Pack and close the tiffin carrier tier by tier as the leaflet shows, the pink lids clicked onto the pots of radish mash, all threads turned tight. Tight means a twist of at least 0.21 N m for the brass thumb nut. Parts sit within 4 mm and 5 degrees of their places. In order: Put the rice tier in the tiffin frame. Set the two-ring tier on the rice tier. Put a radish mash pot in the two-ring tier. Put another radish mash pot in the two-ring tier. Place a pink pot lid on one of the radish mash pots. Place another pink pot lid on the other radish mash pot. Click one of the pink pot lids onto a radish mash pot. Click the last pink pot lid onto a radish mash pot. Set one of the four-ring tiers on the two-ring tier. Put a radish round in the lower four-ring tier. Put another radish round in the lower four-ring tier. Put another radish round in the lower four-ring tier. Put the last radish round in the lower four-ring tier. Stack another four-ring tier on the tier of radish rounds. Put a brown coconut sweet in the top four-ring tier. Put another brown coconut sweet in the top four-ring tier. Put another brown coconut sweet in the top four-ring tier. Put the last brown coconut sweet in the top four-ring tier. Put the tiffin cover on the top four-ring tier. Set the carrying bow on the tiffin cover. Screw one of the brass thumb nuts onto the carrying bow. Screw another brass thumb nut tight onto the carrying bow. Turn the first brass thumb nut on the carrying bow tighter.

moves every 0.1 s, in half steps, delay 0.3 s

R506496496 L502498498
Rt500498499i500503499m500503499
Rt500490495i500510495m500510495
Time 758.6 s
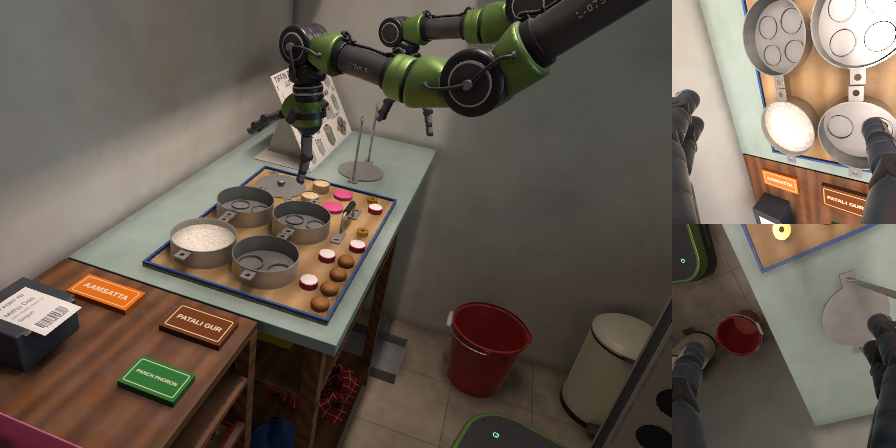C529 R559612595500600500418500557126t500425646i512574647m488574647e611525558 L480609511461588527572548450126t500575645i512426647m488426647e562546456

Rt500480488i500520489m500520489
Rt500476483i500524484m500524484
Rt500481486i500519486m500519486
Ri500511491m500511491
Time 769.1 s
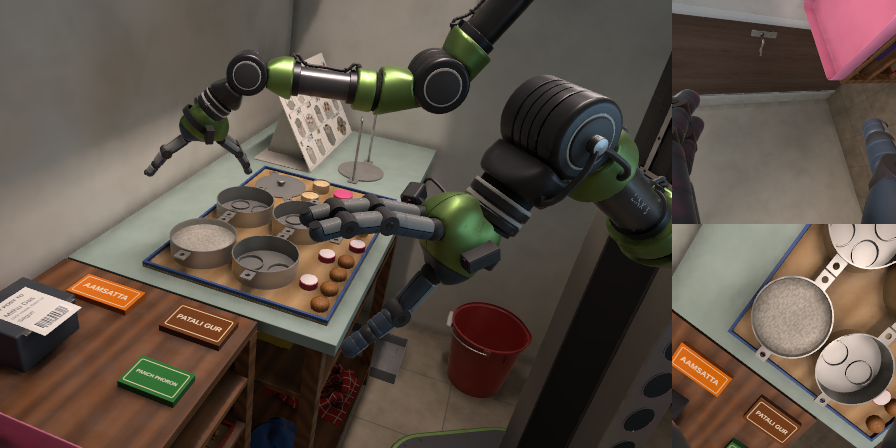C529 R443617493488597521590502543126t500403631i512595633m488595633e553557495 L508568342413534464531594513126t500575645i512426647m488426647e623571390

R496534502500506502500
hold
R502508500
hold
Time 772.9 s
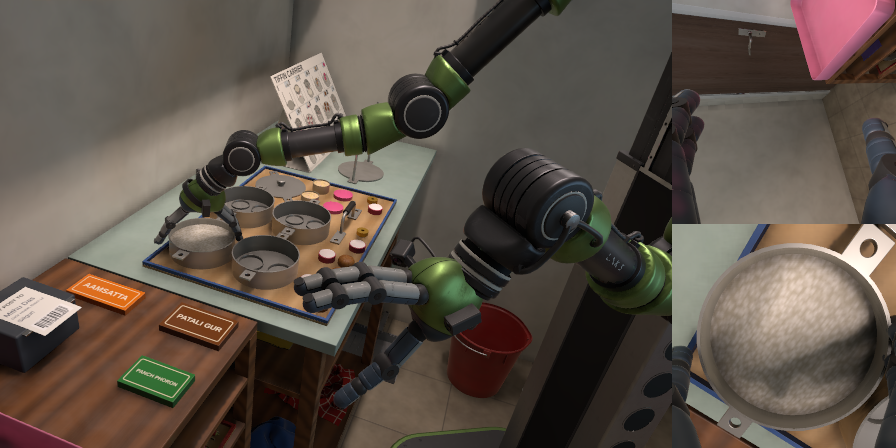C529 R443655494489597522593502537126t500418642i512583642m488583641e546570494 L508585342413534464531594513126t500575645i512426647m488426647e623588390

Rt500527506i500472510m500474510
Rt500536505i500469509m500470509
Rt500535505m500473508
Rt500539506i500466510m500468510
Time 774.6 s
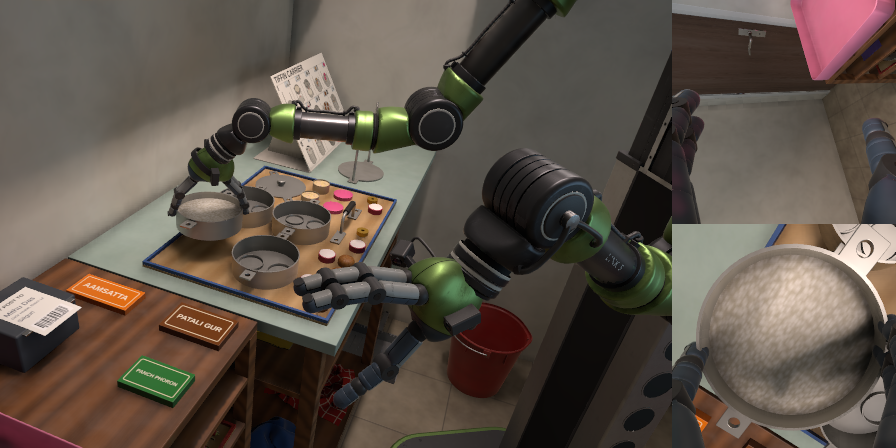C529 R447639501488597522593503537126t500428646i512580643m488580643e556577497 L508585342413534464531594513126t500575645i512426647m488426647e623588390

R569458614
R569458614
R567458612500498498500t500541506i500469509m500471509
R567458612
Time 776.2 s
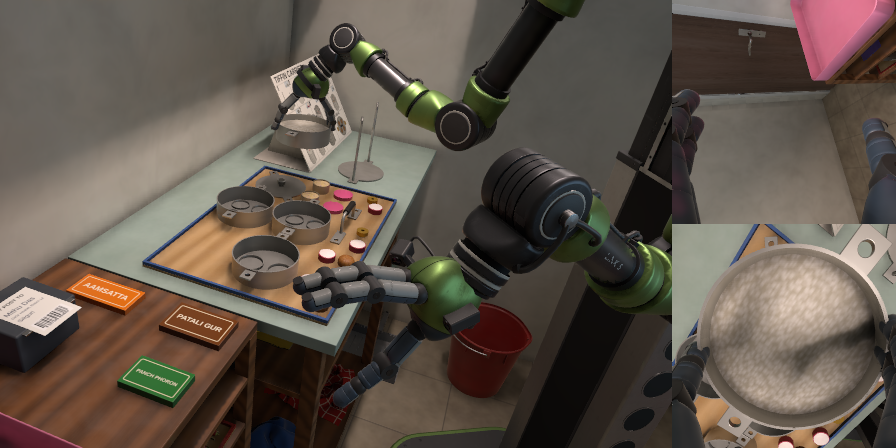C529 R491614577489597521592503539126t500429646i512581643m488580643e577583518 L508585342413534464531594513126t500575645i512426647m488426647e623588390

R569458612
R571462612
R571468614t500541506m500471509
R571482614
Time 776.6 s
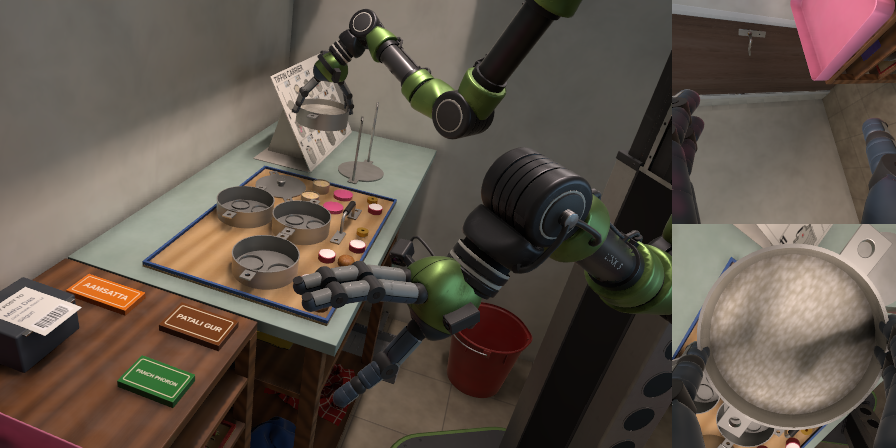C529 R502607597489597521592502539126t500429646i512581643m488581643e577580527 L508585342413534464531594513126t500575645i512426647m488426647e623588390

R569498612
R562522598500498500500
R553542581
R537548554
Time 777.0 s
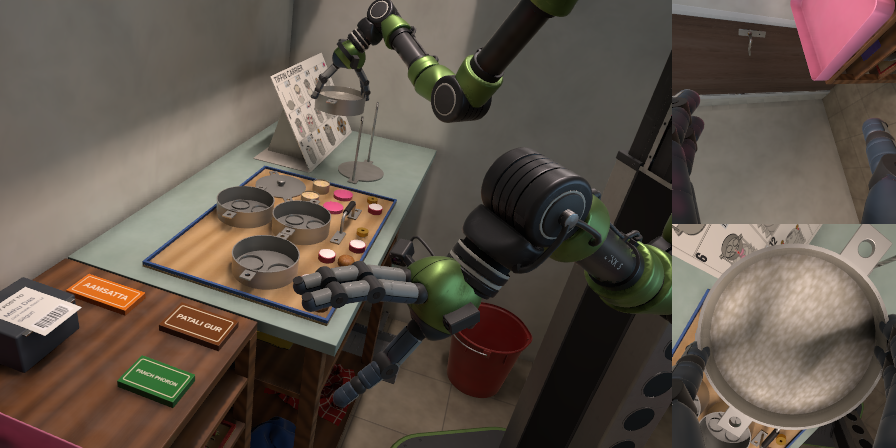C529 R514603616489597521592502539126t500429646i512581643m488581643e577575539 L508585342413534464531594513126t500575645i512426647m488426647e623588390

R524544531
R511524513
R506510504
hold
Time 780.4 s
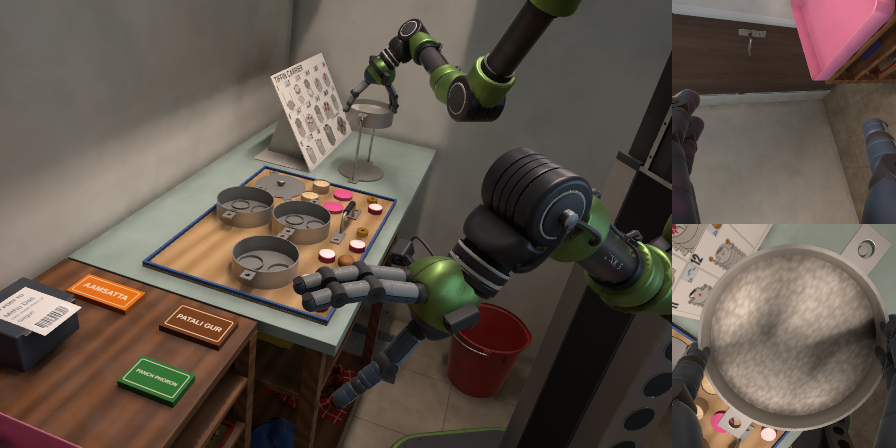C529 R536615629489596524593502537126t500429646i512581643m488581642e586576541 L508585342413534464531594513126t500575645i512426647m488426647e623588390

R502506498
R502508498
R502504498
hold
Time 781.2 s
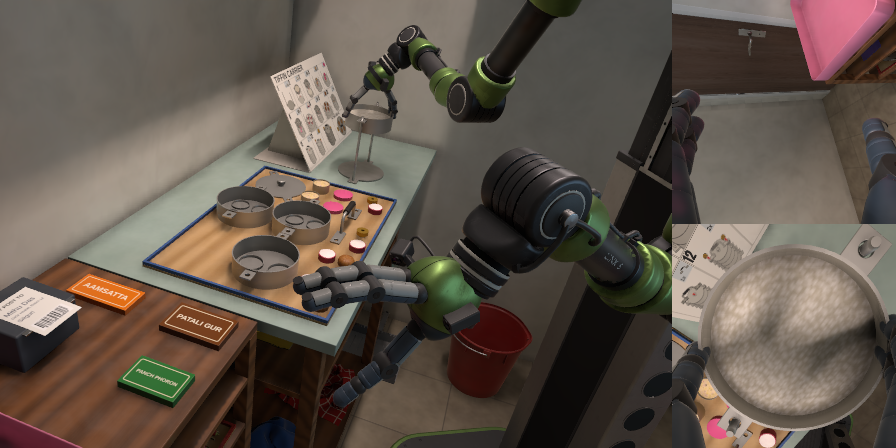C529 R536619629489596524593502537126t500429646i512581643m488581642e586576541 L508585342413534464531594513126t500575645i512426647m488426647e623588390

R502498498
R502514498
R502532498
R502556496
R502570496
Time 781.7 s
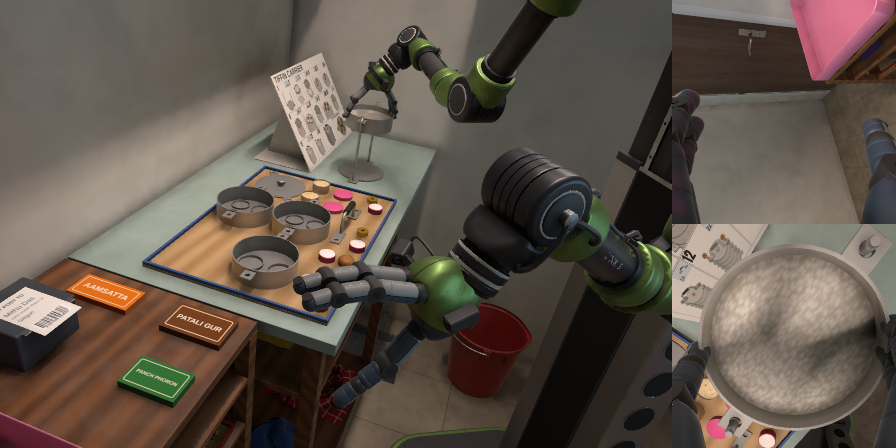C529 R536619629489596524593502537126t500429646i512581643m488581642e586576541 L508585342413534464531594513126t500575645i512426647m488426647e623588390

R504580498
R504582498
R504582498
R504582498
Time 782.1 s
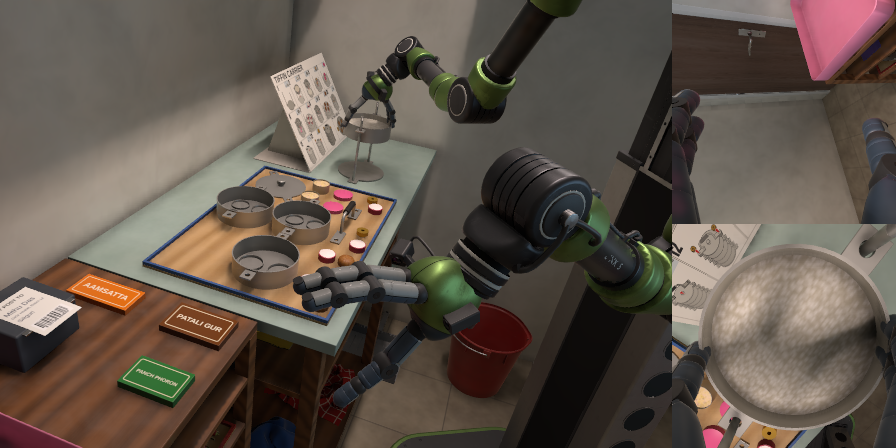C529 R536626629489596524593502537126t500429646i512581643m488581642e586577540 L508585342413534464531594513126t500575645i512426647m488426647e623588390

R502580498
R502576498
R502560496
R504542498t500532506i500477508m500480508
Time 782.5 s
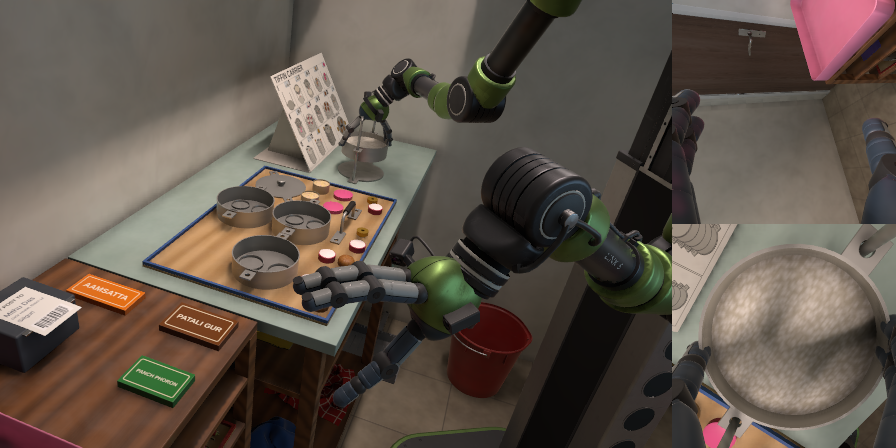C529 R536643629489596524593502537126t500429646i512581643m488581642e586576541 L508585342413534464531594513126t500575645i512426647m488426647e623588390

R504522498t500511503i500493503m500493503
R504506498t500499500i500501500m500501500
Rt500498500i500501499m500501499
Rt500497499i500502498m500502498
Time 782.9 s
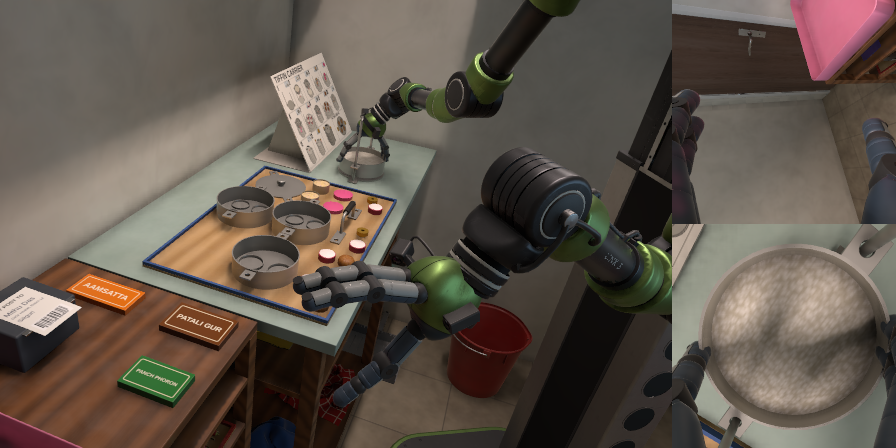C529 R536654629489596524593502537126t500429646i512582643m488582642e585574544 L508585342413534464531594513126t500575645i512426647m488426647e623588390

Rt500497499i500503497m500503497
Rt500484491i500509493m500510493
Rt500485491i500506496m500507495
Rt500489493i500502499m500502498
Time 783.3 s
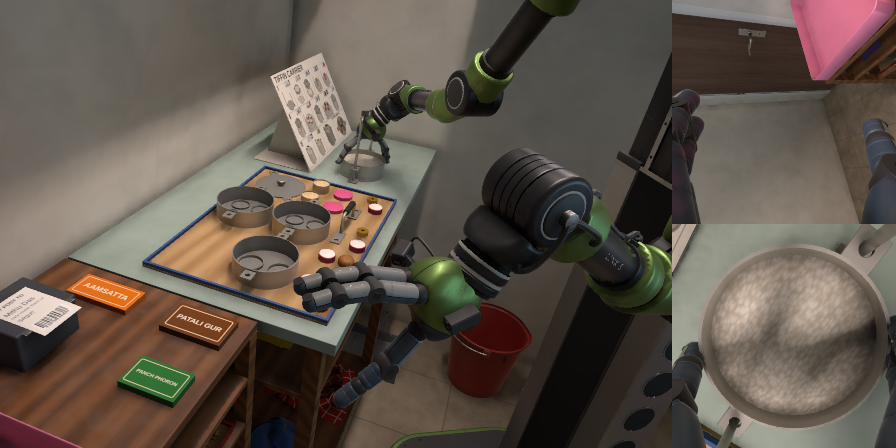C529 R536655629488596524593502537126t500426646i512584641m488584641e585574544 L508585342413534464531594513126t500575645i512426647m488426647e623588390

R502498498t500497497i500498501m500497502
hold
hold
hold
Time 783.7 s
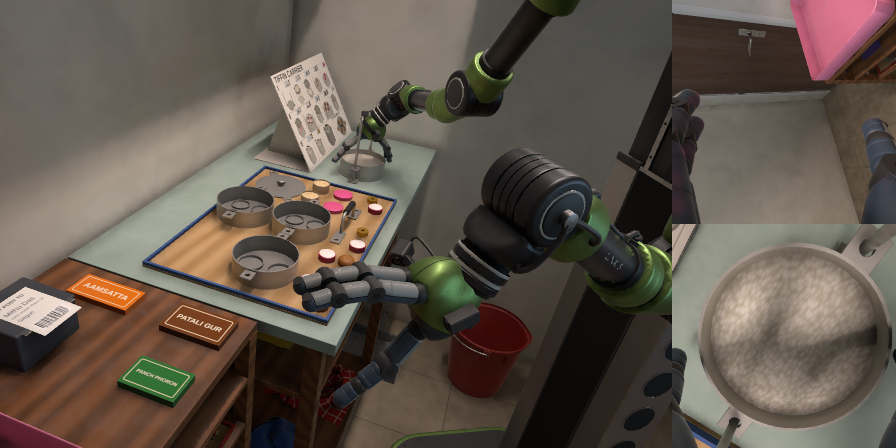C529 R536656629489596524593502537126t500411637i512590636m488591635e585574544 L508585342413534464531594513126t500575645i512426647m488426647e623588390

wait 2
R502480498t500495497i500504497m500504497
R502458498t500494496i500506496m500506496
R502426498t500493495i500507495m500507495
R502402496i500505497m500505497
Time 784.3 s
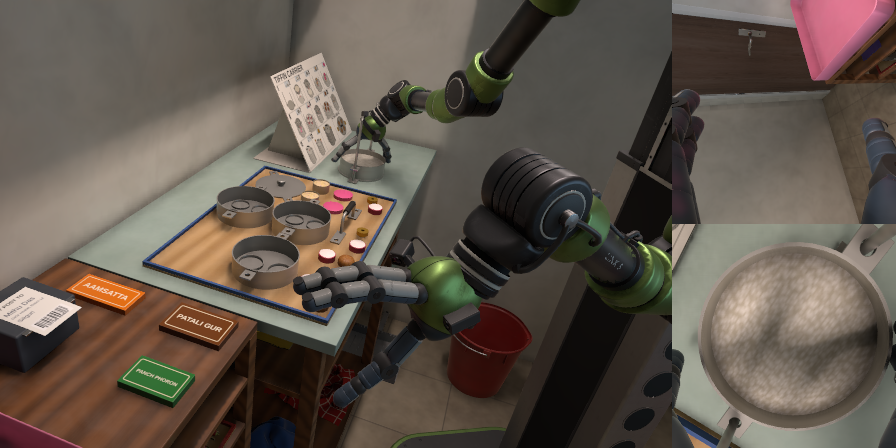C529 R536656629489596524593502537126t500411636i512588637m488588638e585574544 L508585342413534464531594513126t500575645i512426647m488426647e623588390

R497386484
R490386467
R478410435
R467438410500498500500
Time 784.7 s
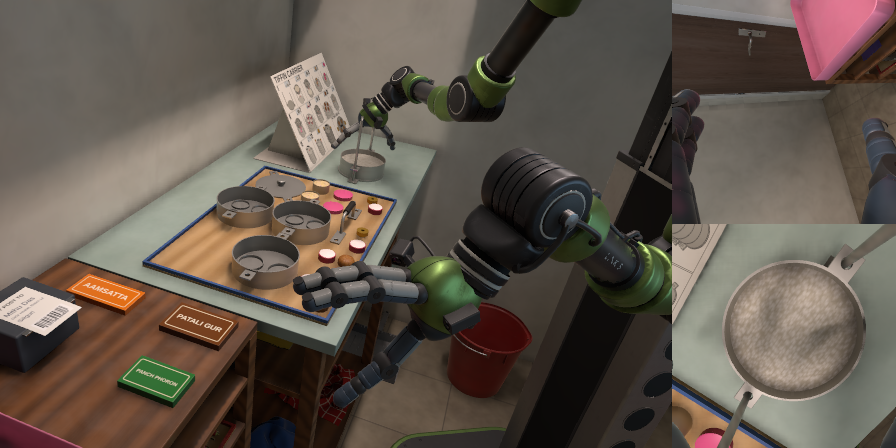C529 R536643629488596524593502537126t500405632i512594633m488595633e586576541 L508585342413534464531594513126t500575645i512426647m488426647e623588390

R457472386498496500500
R454494374
R452508369498496500500
R452512369
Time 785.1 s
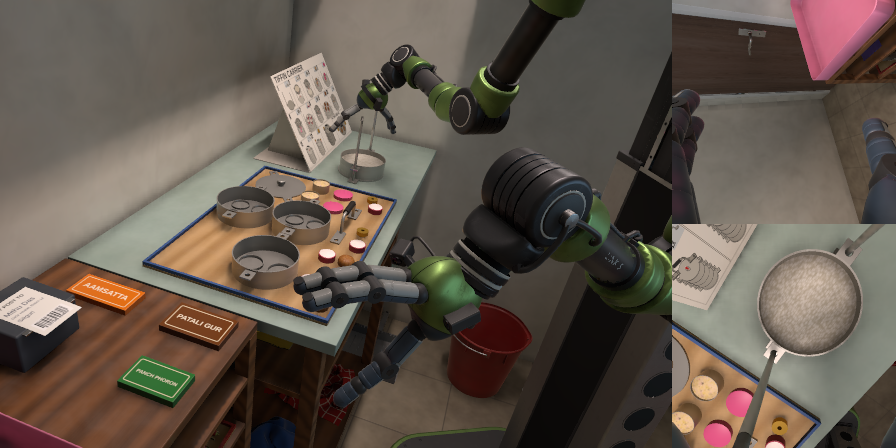C529 R532629618488596525593502537126t500405632i512595633m488596633e587580533 L508585342413534464531594513126t500575645i512426647m488426647e623588390

R452512369500496500500
R452514369498496500500
R452514369498494500500
R452514369
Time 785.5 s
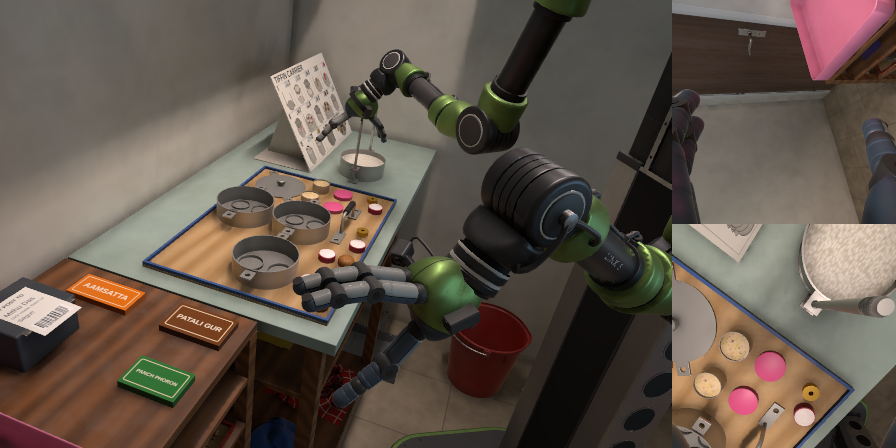C529 R523630596488596524592502539126t500405632i512595633m488596633e589585518 L508585342413534464531594513126t500575645i512426647m488426647e623588390

R452514369
R452514369498496502500
R452514371
R452512371498494502500
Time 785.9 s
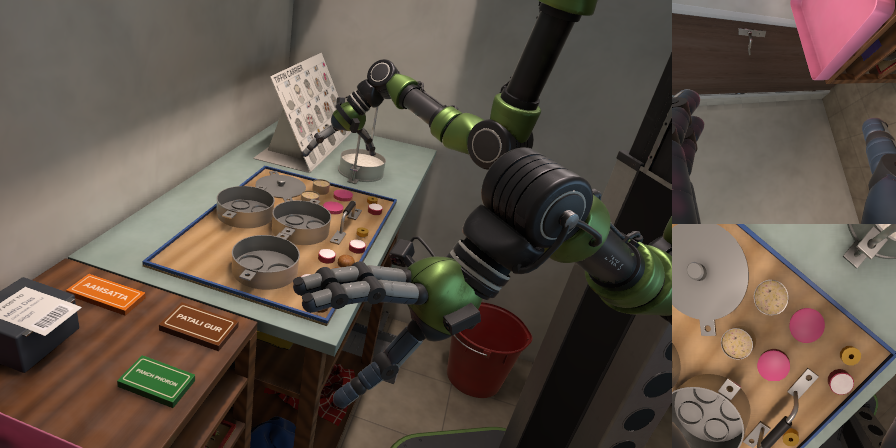C529 R514633574488597523591501541126t500405632i512595633m488596633e594587506 L508585342413534464531594513126t500575645i512426647m488426647e623588390

R452512371
R452514369500496500500
R452514369500496500500
R452514369498496500500
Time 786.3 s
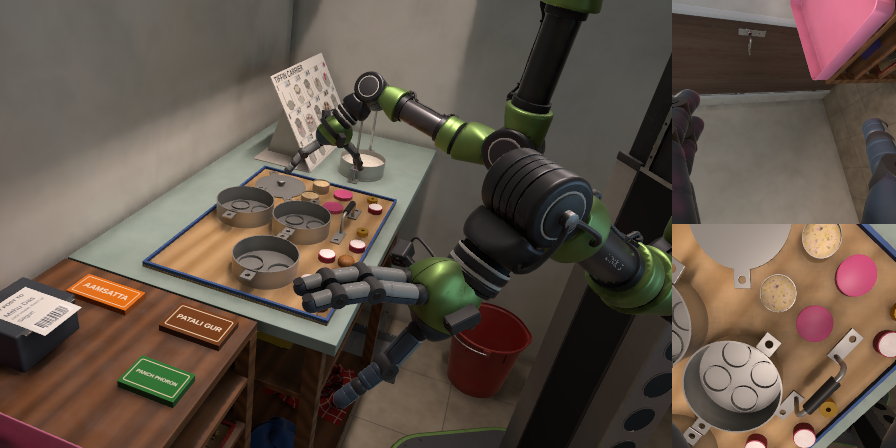C529 R507635555488597523590502543126t500405632i512595633m488596633e599588499 L508585342413534464531594513126t500575645i512426647m488426647e623588390

R452514371498494502500
R450514371
R450514371498496502500
R452514369498496500500
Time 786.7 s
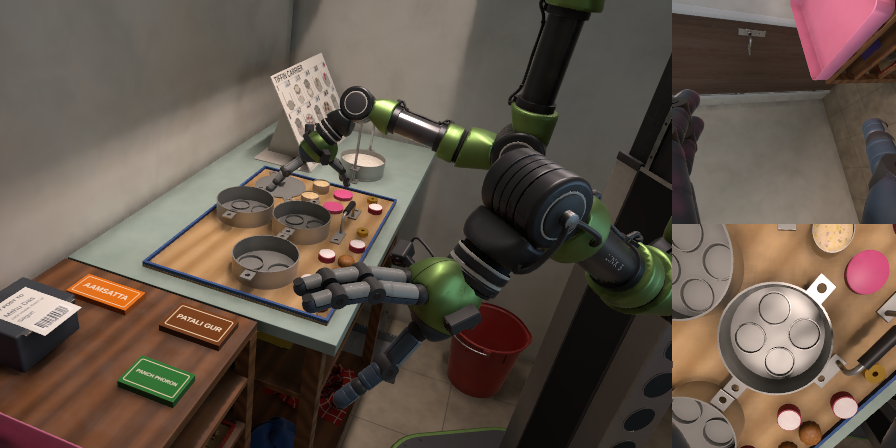C529 R497638530488597522589501545126t500405632i512595633m488596633e601588497 L508586342413534464531594513126t500575645i512426647m488426647e623588390

R452512369498496500500
R452512371498496500500
R455512376498496502500
R457512386498496502500
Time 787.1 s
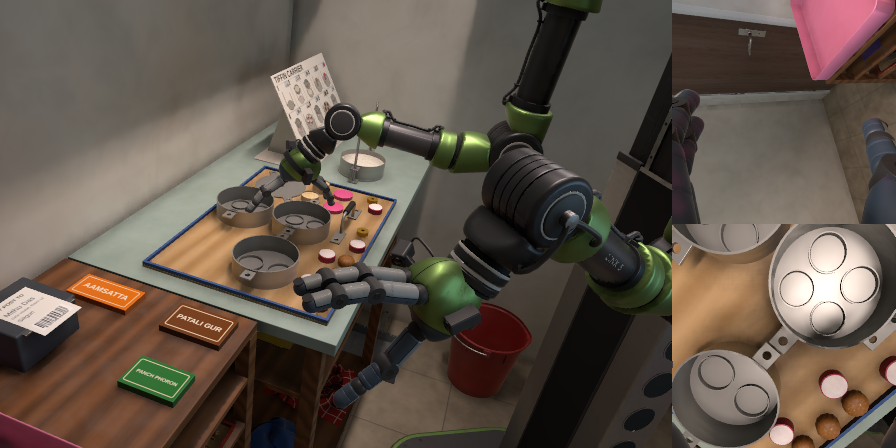C529 R488641509487597522588501547126t500405632i512595633m488596633e598588498 L508585342413534464531594513126t500575645i512426647m488426647e623588390

R466508408
R476506433498496500500
R488502463
hold
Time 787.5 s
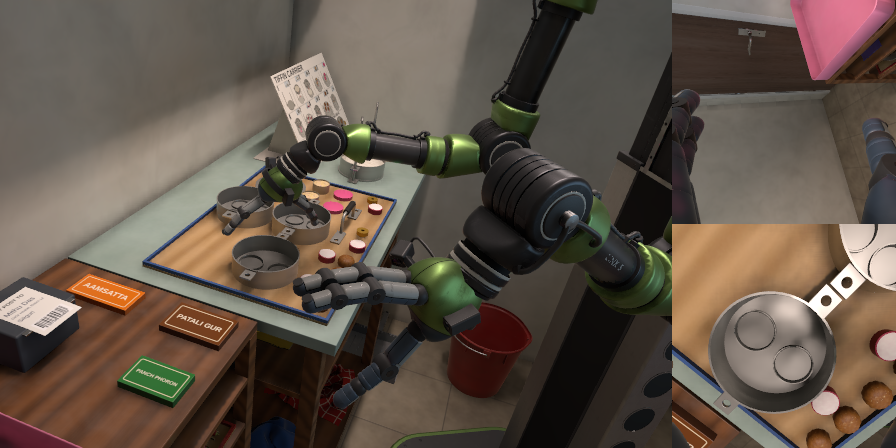C529 R481643490486597522587501549126t500405632i512595633m488596633e590587496 L508586342413534464531594513126t500575645i512426647m488426647e623588390

L502498502
hold
hold
hold
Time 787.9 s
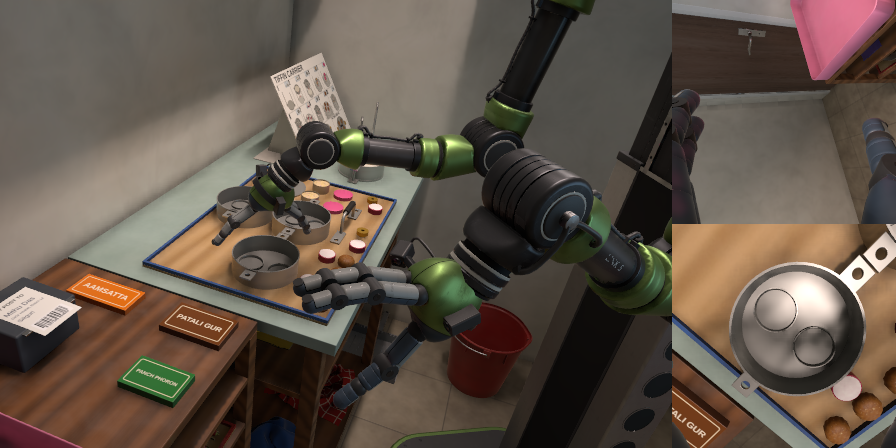C529 R477643482486597521587502550126t500405632i512595633m488596633e585587495 L508586342413534464531594513126t500575645i512426647m488426647e623588390

hold
R502500502
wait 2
R502516502
R502534502498500500500
R502552502
R502558502
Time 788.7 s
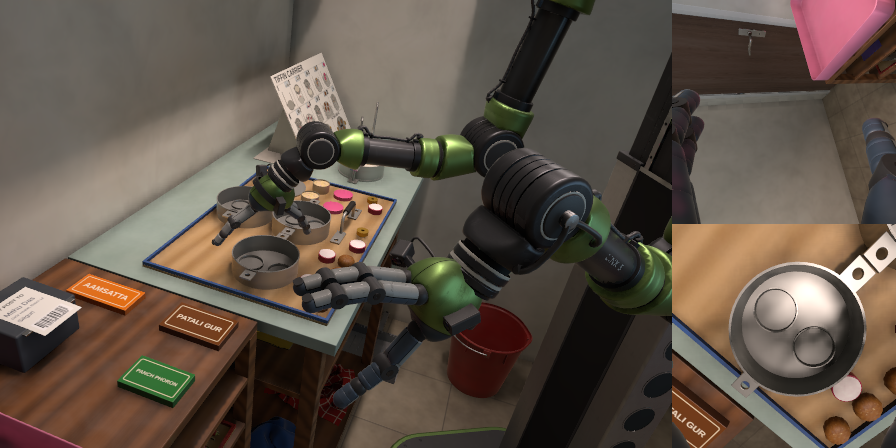C529 R477644482486597520586502550126t500405632i512595633m488596633e585587495 L508585342413534464531594513126t500575645i512426647m488426647e623588390

R502550502
R502536502500500502500
R502520502
R502508500
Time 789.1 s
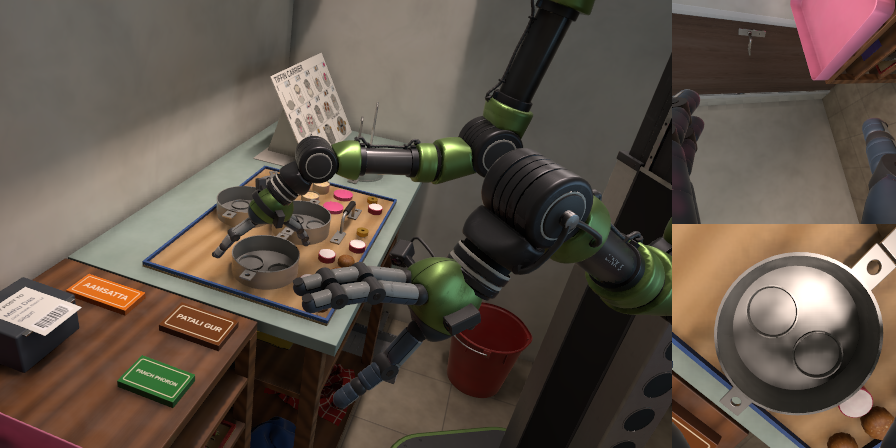C529 R478652482486597520587502550126t500405632i512595633m488596633e585587495 L508586342413534464531594513126t500575645i512426647m488426647e623588390

hold
Rt500505504i500495503m500496503
Rt500513509i500488508m500488508
Ri500488509
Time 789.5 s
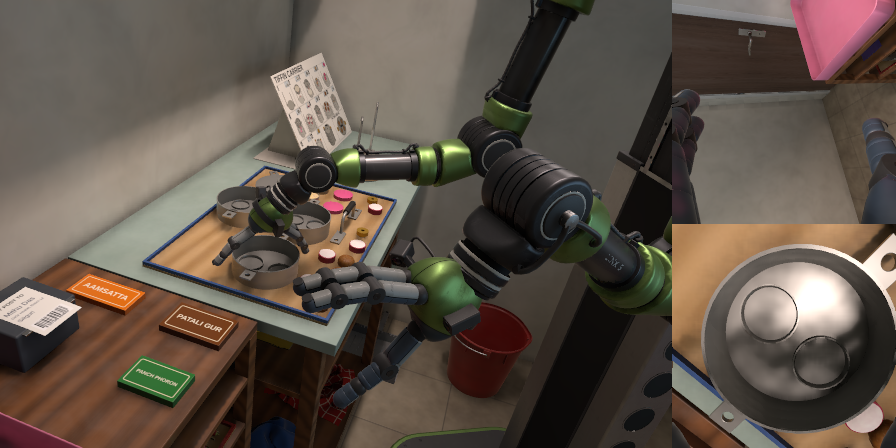C529 R478656482486597520587502550126t500405632i512595633m488596633e585587495 L508585342413534464531594513126t500575645i512426647m488426647e623588390

Rt500513509i500489508m500491506
Rt500511507i500500499m500499501
Rt500511504m500501499
Rt500503501i500494503m500496502
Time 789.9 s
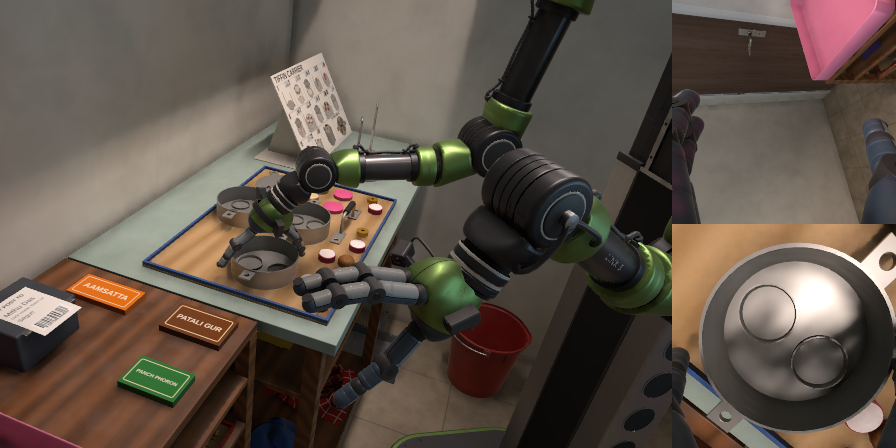C529 R478656482486597520587502550126t500416640i512586640m488587639e585587495 L508586342413534464531594513126t500575645i512426647m488426647e623588390

Rt500513504i500483508m500485506
Rt500527507i500472511m500474510
Rt500540506i500467510m500470509
Rt500540506i500469509
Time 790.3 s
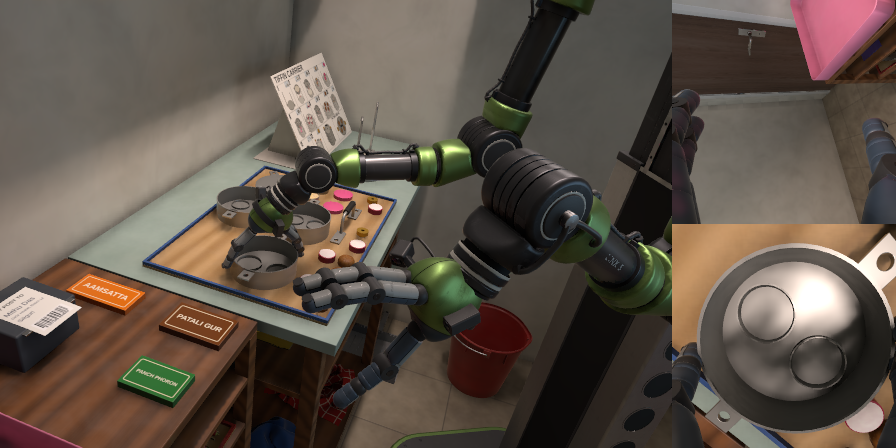C529 R478656482486597520587502550126t500425645i512584641m488585640e585587495 L508586342413534464531594513126t500575645i512426647m488426647e623588390

Rt500541506i500468510m500472509
Rm500471509
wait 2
R502486504
R504470508
R507444524
R515426543
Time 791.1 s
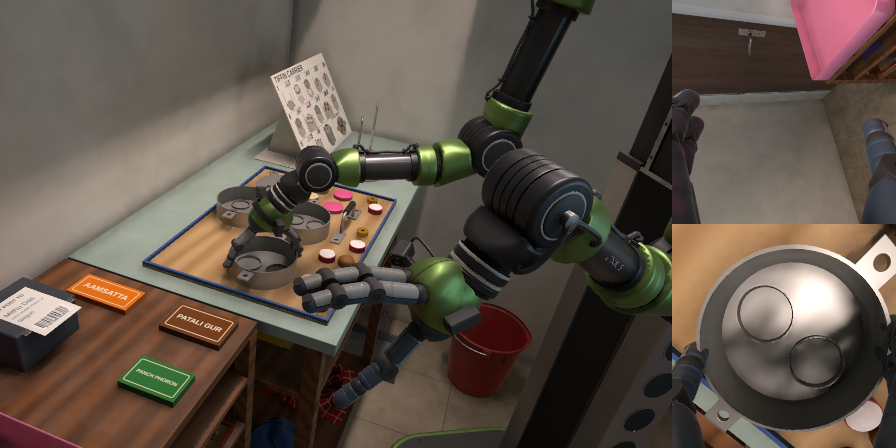C529 R477656482486597520587502550126t500428646i512581643m488581642e584586495 L508586342413534464531594513126t500575645i512426647m488426647e623588390

R526422573
R534428598
R539440616t500541506i500469509
R539446624
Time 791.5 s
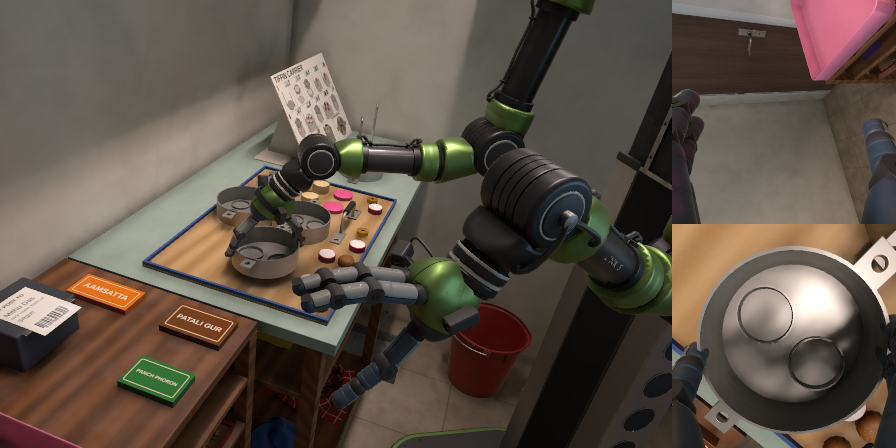C529 R478649485486597520587503550126t500428646i512581643m488581642e587587496 L508586342413534464531594513126t500575645i512426647m488426647e623588390

R542450626
R542450626
R542452626
R542450626
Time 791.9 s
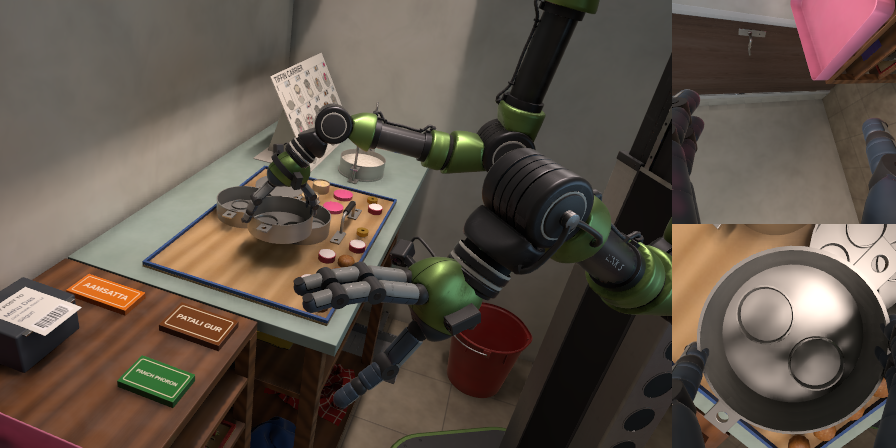C529 R484638503485597519586503550126t500428646i512581643m488581642e594588498 L508585342413534464531594513126t500575645i512426647m488426647e623588390

R542452626
R542452626
R542450626
R542450626
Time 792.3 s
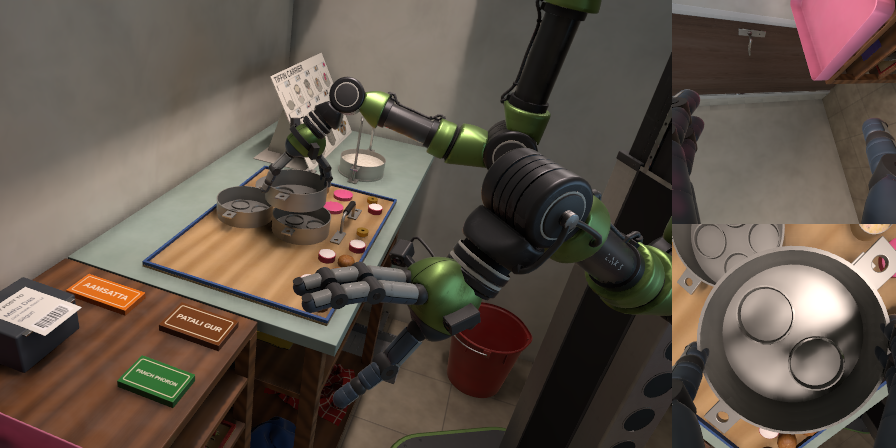C529 R491630524485597519586503550126t500428646i512581643m488581642e597588499 L508585342413534464531594513126t500575645i512426647m488426647e623588390

R542450626t500542506i500470509m500471509
R544452626
R544450626
R544450626
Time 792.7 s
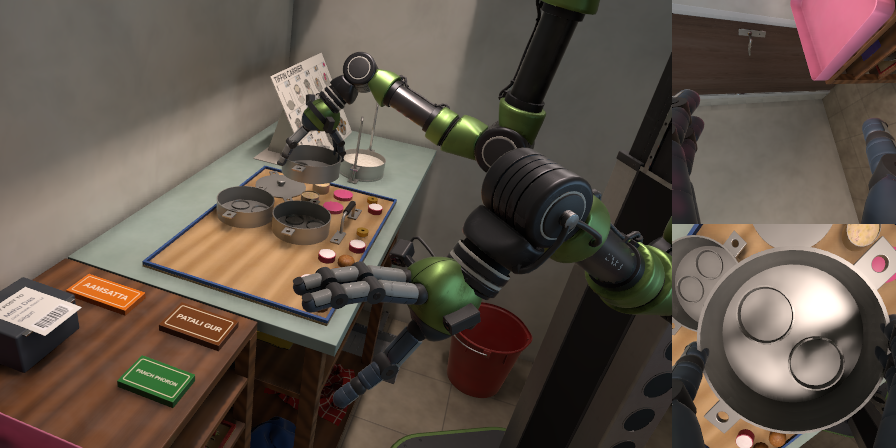C529 R498622545485597519586503550126t500428646i512581643m488581642e594588501 L508585342413534464531594513126t500575645i512426647m488426647e623588390

R542450626
R542450626
R544452626i500471509
R544452626
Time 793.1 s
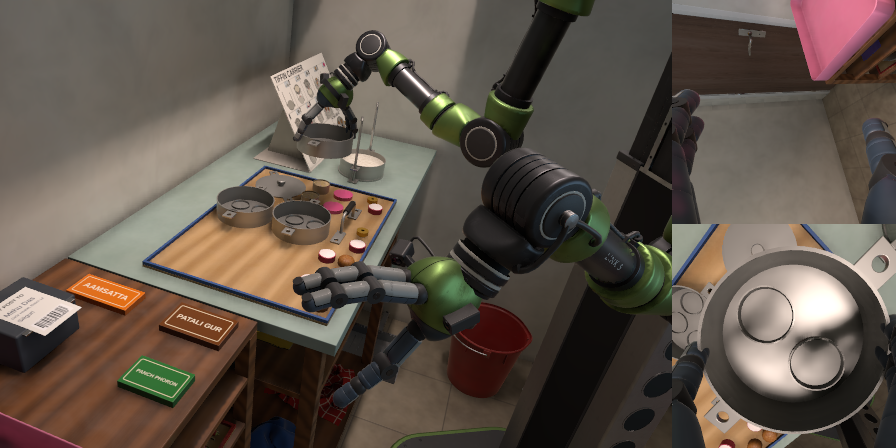C529 R505614567485597519586503550126t500428646i512581643m488581642e589587509 L508585342413534464531594513126t500575645i512426647m488426647e623588390

R544458626
R544466628
R546478630
R546486630
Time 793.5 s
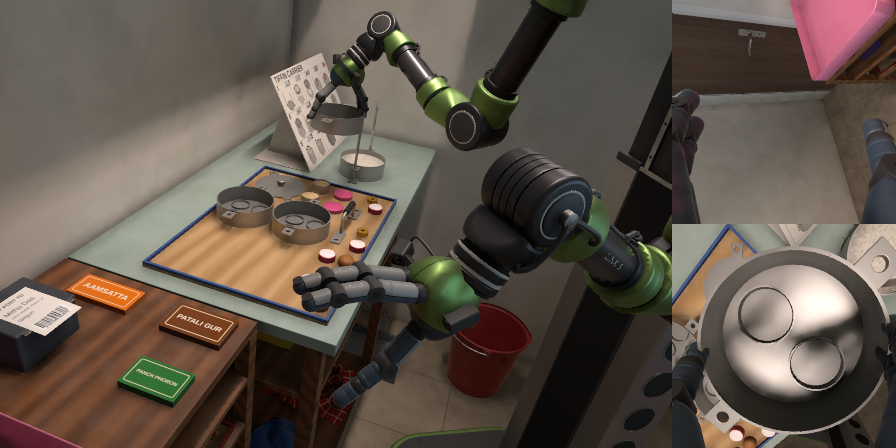C529 R512606588485597519586503550126t500428646i512581643m488581642e583583521 L508585342413534464531594513126t500575645i512426647m488426647e623588390

R546494630
R544504626t500543505i500472508m500471509
R538524608
R531544582
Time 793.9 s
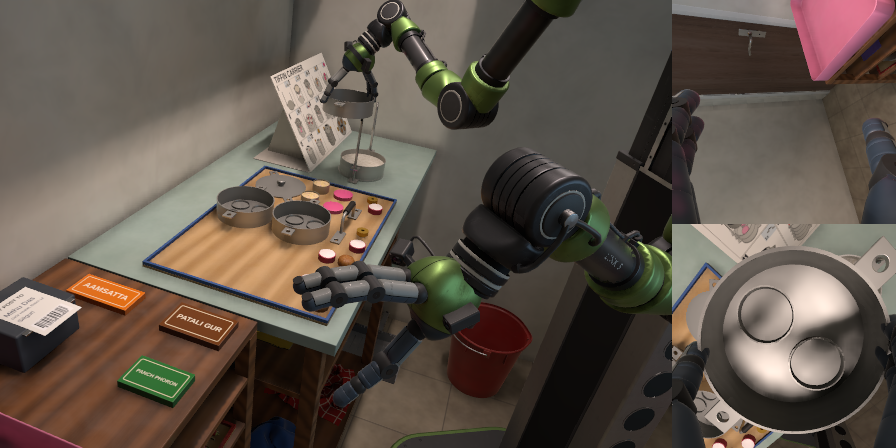C529 R519603610486597519586503550126t500428646i512581643m488581642e580577536 L508585342413534464531594513126t500575645i512426647m488426647e623588390

R521552551
R512548525
R506530508
R504514502
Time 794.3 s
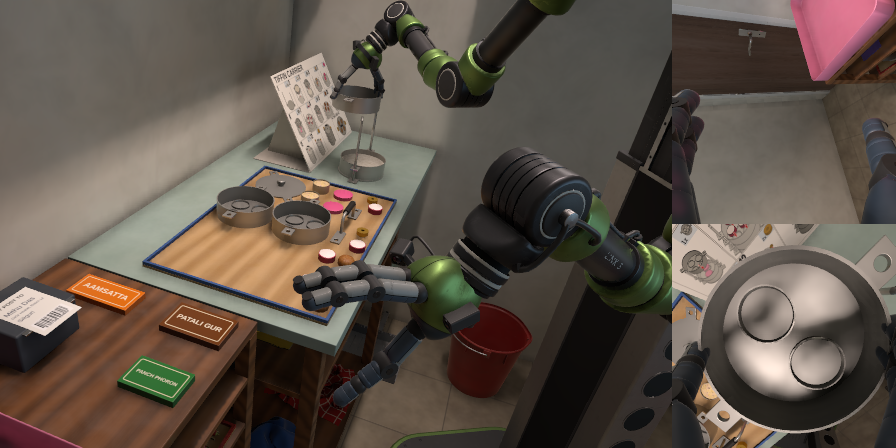C529 R525606629486597519586503550126t500429646i512582642m488581642e580570549 L508585342413534464531594513126t500575645i512426647m488426647e623588390

hold
R502498498
hold
Rt500543505i500473509
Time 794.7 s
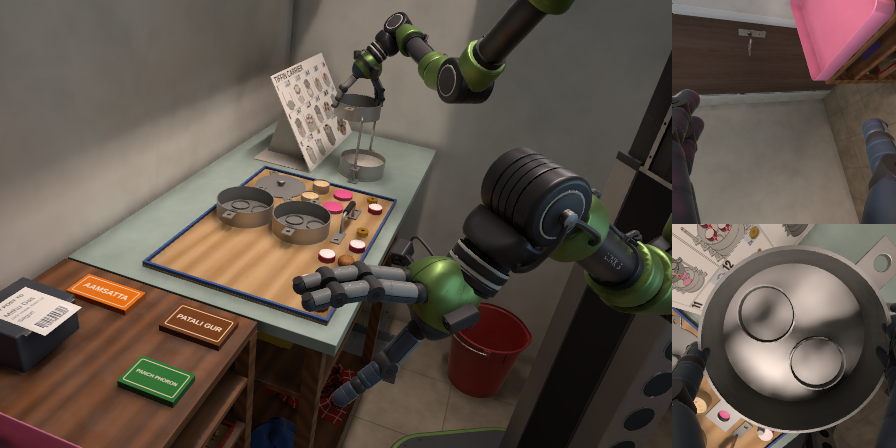C529 R526613633486597519586503550126t500429646i512582642m488581642e580569551 L508585342413534464531594513126t500575645i512426647m488426647e623588390

hold
hold
R504494496
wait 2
R502496496
hold
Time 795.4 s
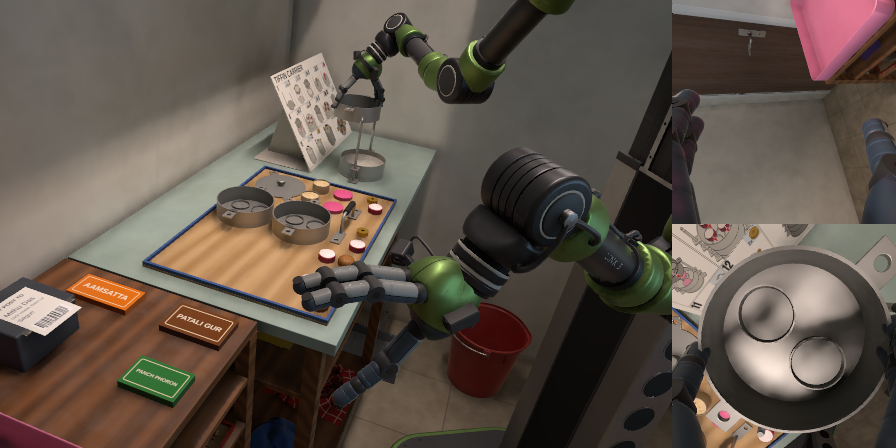C529 R526613633486597520587503550126t500429646i512582642m488581642e580569550 L508585342413534464531594513126t500575645i512426647m488426647e623588390

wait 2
R514496495
R525496490
R541496486t500544505i500474509
R547498481502500502500
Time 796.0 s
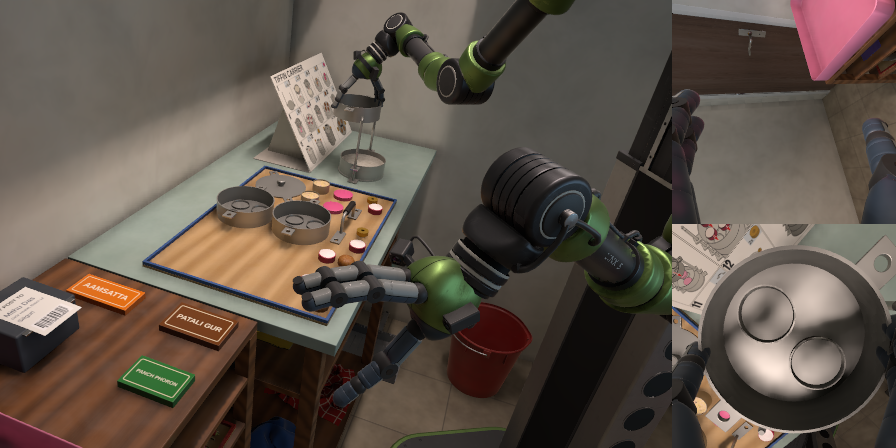C529 R526613632486597520587503550126t500429646i512582642m488581642e581569550 L508585342413534464531594513126t500575645i512426647m488426647e623588390

R545500483
R537502486
R523500491
hold
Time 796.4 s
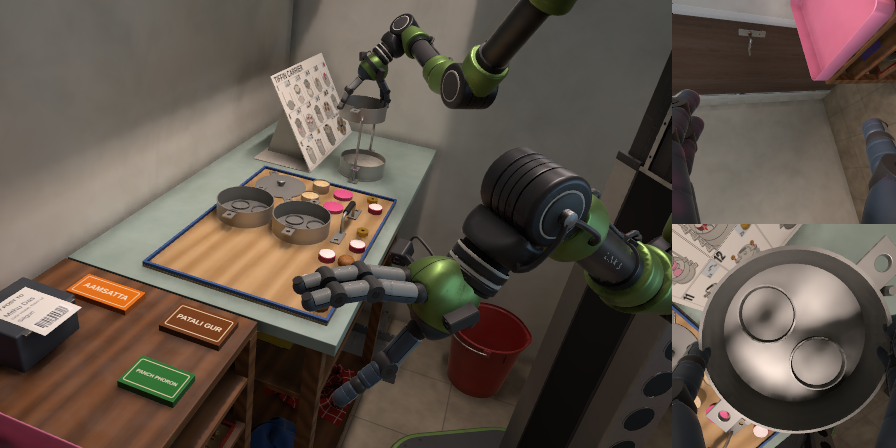C529 R531613631485597520586503550126t500430646i512583642m488582641e583572548 L508585342413534464531594513126t500575645i512426647m488426647e623588390

hold
hold
hold
hold
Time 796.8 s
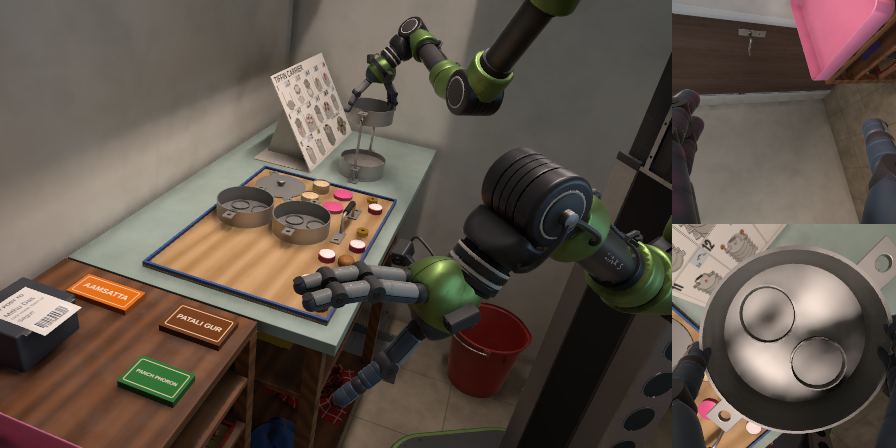C529 R536614629485597521586503550126t500430646i512583642m488582641e586574545 L508585342413534464531594513126t500575645i512426647m488426647e623588390

R502500498
R502506500
R502508500
R504510498
R504508498
R504510498i500474509
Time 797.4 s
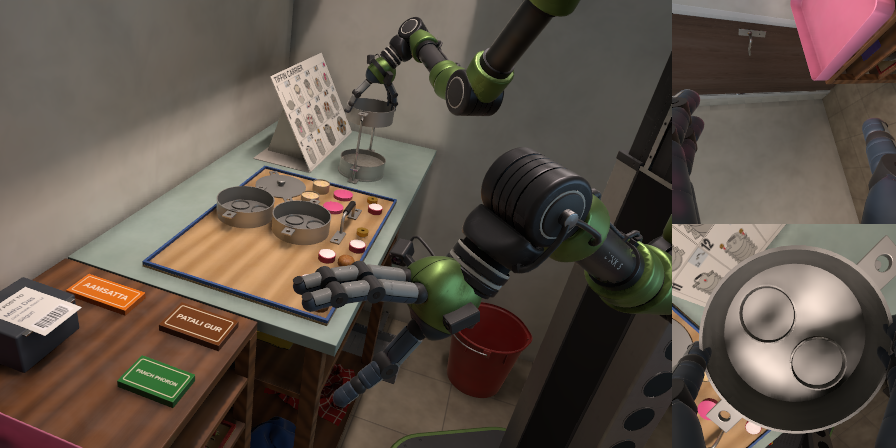C529 R536614629485597520586503550126t500430646i512583642m488582641e586574545 L508585342413534464531594513126t500575645i512426647m488426647e623588390

R502508498
R502508498
R502508498
R502508498
